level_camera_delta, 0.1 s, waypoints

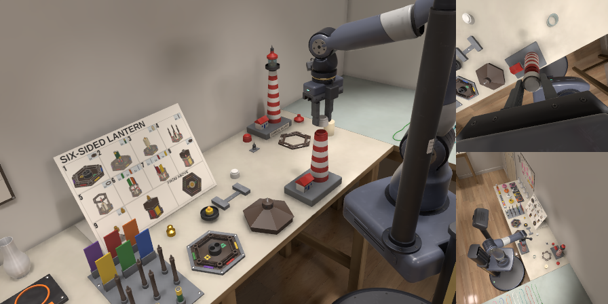R 231 532 1028, 0 100 -1, 85 0 52, 37. Base. Camera 772, -4 52 85, 100 8 0

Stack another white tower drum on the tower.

R500503501500500500490 B500500500
